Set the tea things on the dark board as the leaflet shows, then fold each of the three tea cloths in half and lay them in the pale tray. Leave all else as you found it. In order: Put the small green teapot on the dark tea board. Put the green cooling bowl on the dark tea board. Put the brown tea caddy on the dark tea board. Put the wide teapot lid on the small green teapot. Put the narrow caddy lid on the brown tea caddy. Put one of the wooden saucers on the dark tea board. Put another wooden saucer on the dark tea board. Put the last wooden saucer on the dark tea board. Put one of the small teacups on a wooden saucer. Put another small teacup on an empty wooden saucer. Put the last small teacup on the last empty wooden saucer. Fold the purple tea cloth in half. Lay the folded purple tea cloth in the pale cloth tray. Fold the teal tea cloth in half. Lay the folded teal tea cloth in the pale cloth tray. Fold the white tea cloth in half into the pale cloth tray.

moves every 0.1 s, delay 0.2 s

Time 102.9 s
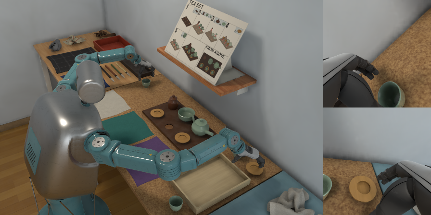C536 R602760495504597522599499485096t515488623i522604625m504606625e511721452 L475760684500600500418500443084t515503624i521403625m504403625e385722656

R518507504501504499500
R515506503501503499500
R511504502501503500500
R507502501
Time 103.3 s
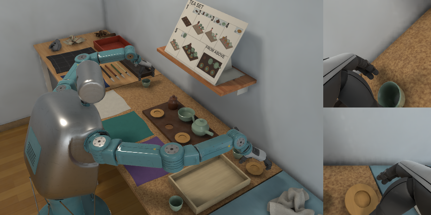C536 R611763497507597524598499478096t515488623i522604625m504606625e515722464 L475760684500600500418500443084t515503624i521403625m504403625e385722656

R503502501
R501501500
hold
hold
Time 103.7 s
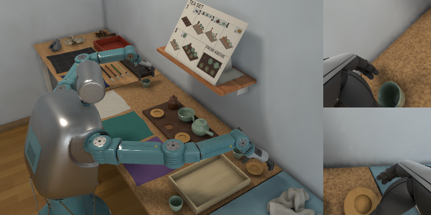C536 R613764498507597525597499476096t515488623i522604625m504606625e516724470 L475760684500600500418500443084t515503624i521403625m504403625e385722656

R500501500 L500501500i500501500m500501500
R501502501 L500503500t500499500
R501505501 L500506500
R501508502i500501500m500499500 L500508500
R501511503 L500510500m500501500
R501511504t501501500 L500511500t500499500
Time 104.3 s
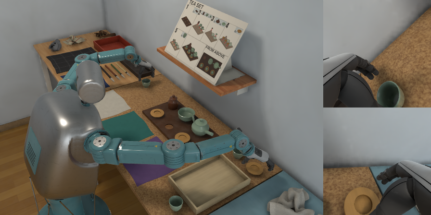C536 R613765498507597525597499476096t515488623i522604625m504606625e516724471 L475761684500600500418500443083t515502624i521404625m504404625e385722656

R501510503 L500511500t500499500i500501500
R501510502 L500510500t499500500
R501509502 L500509500t500501500
R501506502 L500507500
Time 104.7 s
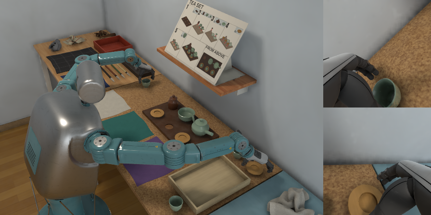C536 R614770499507597525597499476096t515489623i522605624m504605625e516726472 L475765684500600500418500443081t515501624i521405625m504405625e384724656

R500504502 L500504500
L500502500
hold
hold
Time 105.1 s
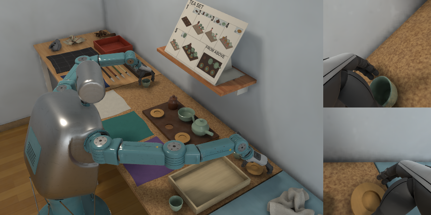C536 R614772500507597525597499476096t516489623i522605624m504605625e517728473 L475768684500600500418500443082t515502624i521405625m504405625e384725656

hold
Rt499510501i499497501m500495500 Lt500495500i500505500m500505500
hold
Ri500497501m500495500 Lt500495500i500505500m500505500
Rt500506500i500496500m500495500 Lt500495500i500505500m500505500
Rt500506500m500495500 Lt500495500i500505500m500505500
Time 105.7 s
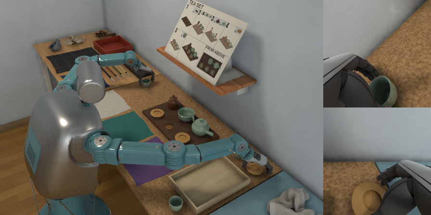C536 R614773500507597525597499476091t515497624i521603625m504601625e517728473 L475769684500600500418500443075t515498624i521409625m504408625e384725656

Rt500507500i500496500m500495500 Lt500495500i500505500m500505500
Rt500507500i500496500m500495500 Lt500496500i500505500m500505500
Rt500507500i500495500m500495500 Lt500496500i500505500m500505500
Rt500501500m500499500 Lt500496500i500505500m500505500
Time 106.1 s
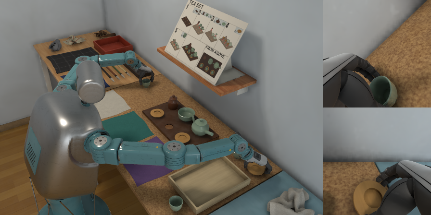C536 R614773500507597525597499476078t515504624i521598625m504596625e517728473 L475768684500600500418500443063t515493624i521415625m504414625e384725656

Rt500503500i500501500 Lt500496500i500505500m500505500
Rt500508500i500498501m500498500 Lt500496500i500505500m500505500
Rt500513500i500494501m500496500 Lt500496500i500505500m500505500
Rt501513500i500492501m500495500 Lt500501500i501500500m500505500
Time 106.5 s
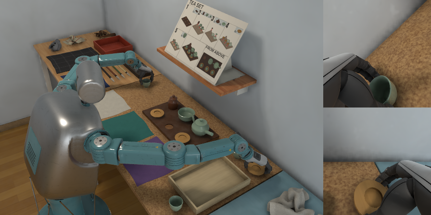C536 R614773500507597525597499476074t515506624i521595625m504594625e517728473 L475768684500600500418500443053t515489624i521421625m504420625e384725656

Lt500498500i500501500m499500500
Lt500492499i500504499m500500499
Lt501487499i500507499m500501499
Lt501487499i500508499m500503499
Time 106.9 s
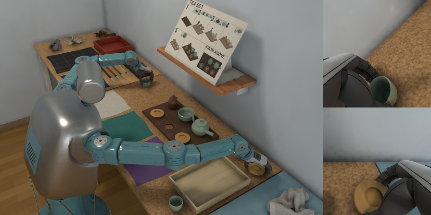C536 R614773500507597525597499476072t515508624i521595626m504594625e517728473 L475768684500600500418500443051t515489624i521422626m504424625e384725656

Lt501487499i500509499m500505500
hold
hold
hold
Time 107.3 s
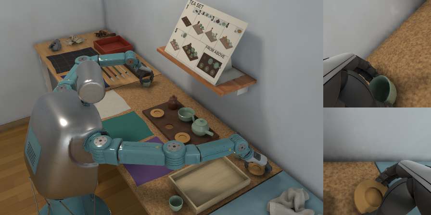C536 R614773500507597525597499476072t515508624i521595626m504594625e517728473 L475769684500600500418500443048t515486624i521423625m504423625e384725656

R500499500
R500496500
R499491500
R499487499e498490496
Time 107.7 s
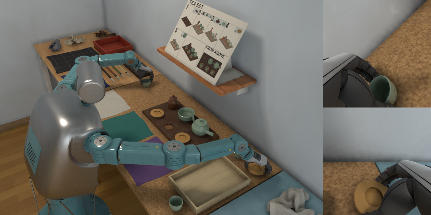C536 R614773500507597525597499476072t515508624i521595626m504594625e517728473 L475768684500600500418500443048t515487624i522423625m504423625e384725656

R498483498 Le499497500
R497480499
R492479500
R486482499
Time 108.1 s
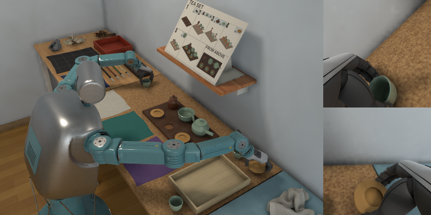C536 R614768499507597524597499476072t515508624i521595626m504594625e516724472 L475769684500600500418500443048t515487624i522423625m504423625e384725656

R476488499
R468494500
R464498501
R464499501500500500500
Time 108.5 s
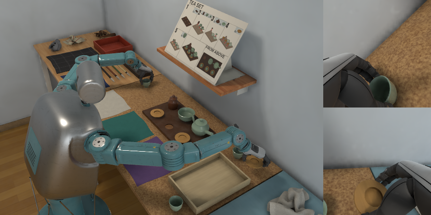C536 R608761499508597524597499476072t515508624i521595626m504594625e514720462 L475768684500600500418500443048t515487624i522423625m504423626e384725656

R463499502
R463499502
R464499502
R464499502
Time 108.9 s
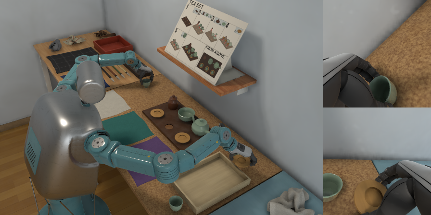C536 R593760500508597524597498475072t515508624i521595626m504594625e508720447 L475768684500600500418500443048t515487624i522423625m504423626e384725656

R464499504
R466499506
R468500508
R469500510
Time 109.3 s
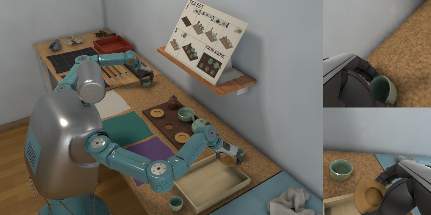C536 R577759501508597524597498475072t515508624i521595626m504594625e503722438 L475768684500600500418500443048t515487624i522423625m504423626e384725656

R470500513e497497495
R471500515
R473500518500499501500
R475501520
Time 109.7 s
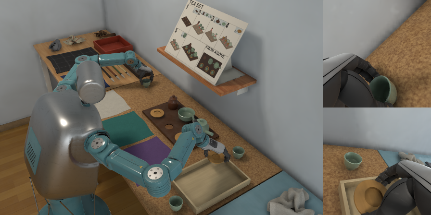C536 R564759505508597524597498475072t515508624i521595626m504594625e500723435 L475768684500600500418500443048t515487624i522423625m504423626e384725656

R476501523t499512500
R477501525500499500500
R479501528
R480501530e512489520
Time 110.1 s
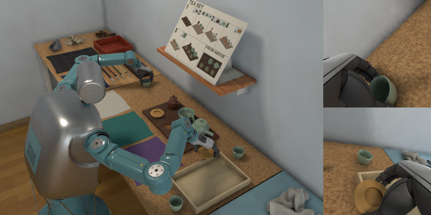C536 R553759513508597525597498476072t515508625i521595626m504594625e502721437 L475768684500600500418500443048t515487624i522423625m504423626e384725656

R480501531500499501500e512487524
R480501531e512488527
R481501531t502512499e512491528
R481502531500499500500e511491530
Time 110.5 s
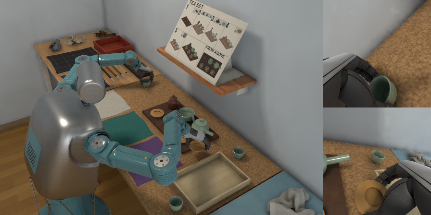C536 R544760525507597525597498477072t514508625i521595626m504594625e507717446 L475768684500600500418500443048t515487624i522423625m504423626e384725656

R481501531e510492530
R480501530500499500500e508490530
R480501531
R480501531500499500500 Lt500488499i499508499m501505499
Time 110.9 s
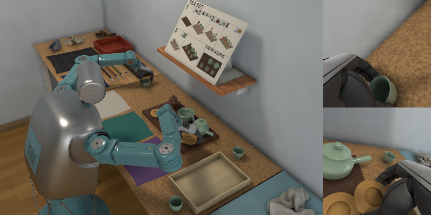C536 R536761538507597525598498478072t515508624i521595626m504594625e511713458 L475769684500600500418500443048t515487624i522423625m504423626e384725656

R481502531
R481501530
R481501530501499500500
R482501529e499494532
